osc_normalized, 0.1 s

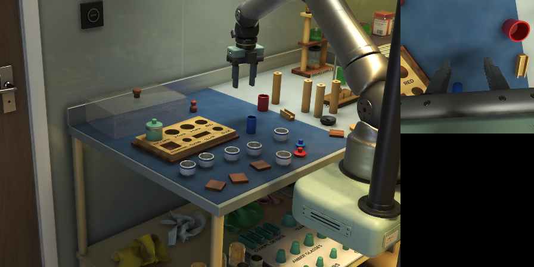R 649 -197 118, 0 0 -100, -30 -95 0, 51. Camera -627 1219 738, 66 -64 -39, -68 -73 3

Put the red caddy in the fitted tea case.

[-0.004, -0.151, -0.029, 0.002, 0.000, -0.031, 0.08]
